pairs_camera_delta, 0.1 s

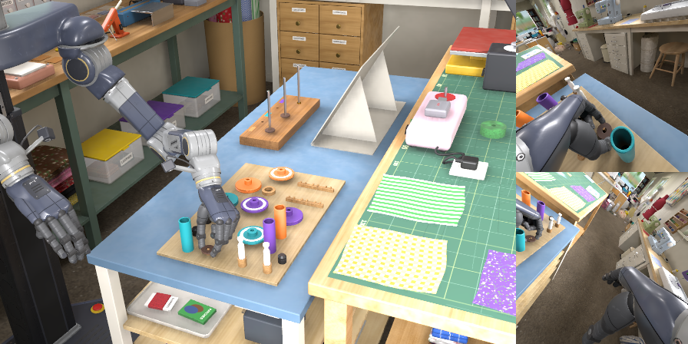R -370 131 1120, 5 87 48, 85 22 -48, 96, tips 15 -12 123, 21 106 124, 4 106 125, -13 107 122, -28 104 102. L -110 170 1332, -21 94 26, -67 -33 66, 15, tips 15 -25 124, 16 -66 125, 7 -44 71, -10 -40 63, -21 -39 56. Base. Camera 808, -5 -87 -48

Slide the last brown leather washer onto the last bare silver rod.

R: position x=+0 y=+0 z=+0 rotation rx=-0.1 ry=+0.0 rz=+0.0 | L: position x=+0 y=+0 z=+0 grip=-15 thumb thumb_x=+0 thumb_y=-5 thumb_z=-1 index index_x=+0 index_y=+4 index_z=-1 middle middle_x=+0 middle_y=+0 middle_z=-2 ring ring_x=+0 ring_y=+0 ring_z=-2 little little_x=+1 little_y=-1 little_z=-1 | base forward=+0 left=+0 turn_left=+0.0
